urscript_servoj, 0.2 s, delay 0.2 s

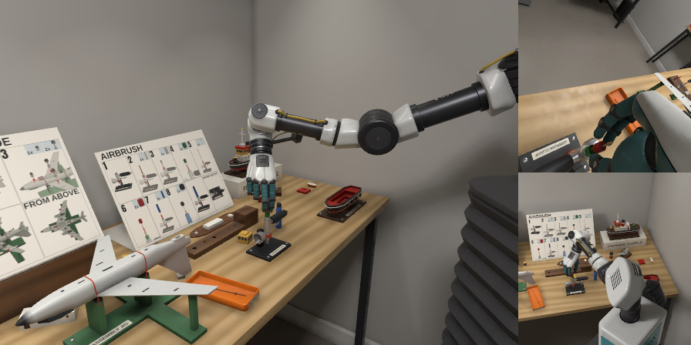R joints 58 19 42 48 -106 -94, 571 -313 141, 0 1 -100, 2 100 1, 17, tips 15 31 124, 23 63 125, 7 63 125, -10 40 66, -22 39 60. Torso joints 399. Base. Camera 641 625 538, -5 -95 -31, -100 5 0
servoj([1.0097, 0.3279, 0.7399, 0.8403, -1.8519, -1.6365])
rq_move(211)
set_thumb([0.015, 0.031, 0.124])
set_index([0.023, 0.063, 0.125])
set_middle([0.007, 0.063, 0.125])
set_ring([-0.010, 0.040, 0.066])
set_little([-0.022, 0.039, 0.060])
set_torso([0.399])
set_base([0.000, 0.000, 0.0000])

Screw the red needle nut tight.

servoj([1.0086, 0.3277, 0.7419, 0.8381, -1.8506, -1.6321])
rq_move(234)
set_thumb([0.015, 0.036, 0.124])
set_index([0.023, 0.059, 0.126])
set_middle([0.007, 0.057, 0.126])
set_ring([-0.010, 0.040, 0.065])
set_little([-0.021, 0.039, 0.060])
set_base([0.000, 0.000, 0.0002])
